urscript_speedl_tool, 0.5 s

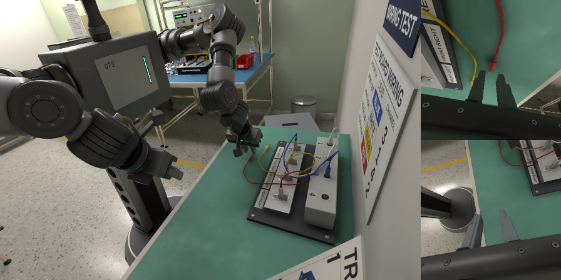R -143 321 398, 26 82 50, 89 0 -46, 30. L 75 463 655, 22 90 38, -86 -1 51, 21. Base. Camera 1309, -8 52 85, 99 15 0

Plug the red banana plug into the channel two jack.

speedl(in_tool([0.000, 0.000, 0.000, 0.00, 0.00, 0.00]), a=5) # right
rq_move(186) # right
speedl(in_tool([0.024, 0.002, 0.049, 0.00, -0.13, -0.02]), a=5) # left
rq_move(255) # left
set_base([0.000, 0.000, 0.000])
